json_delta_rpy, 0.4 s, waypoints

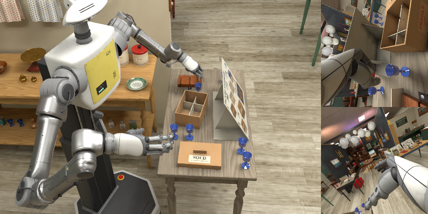R 530 -291 1411, 22 88 -43, 98 -17 14, 104, tips 9 -10 133, 25 112 135, 7 113 135, -11 113 131. L 310 645 940, 32 46 -83, -88 46 -9, 10, tips 15 -32 135, 16 -70 135, 7 -46 80, -11 -43 71. Base. Camera 948 -977 2238, -37 65 -66, 89 45 -6

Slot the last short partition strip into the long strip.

{"right": {"position": {"x": 0.3, "y": 0.1, "z": -0.1}, "rotation": {"roll": 0.1, "pitch": 0.0, "yaw": 0.0}}, "left": {"position": {"x": -25.9, "y": 72.8, "z": -7.7}, "rotation": {"roll": 1.0, "pitch": 0.3, "yaw": 25.8}, "grip": 0.09, "thumb": {"thumb_x": -0.4, "thumb_y": -0.1, "thumb_z": 0.0}, "index": {"index_x": -0.2, "index_y": 0.4, "index_z": -0.1}, "middle": {"middle_x": -0.1, "middle_y": -0.2, "middle_z": 0.3}, "ring": {"ring_x": -0.1, "ring_y": 0.0, "ring_z": -0.6}}}
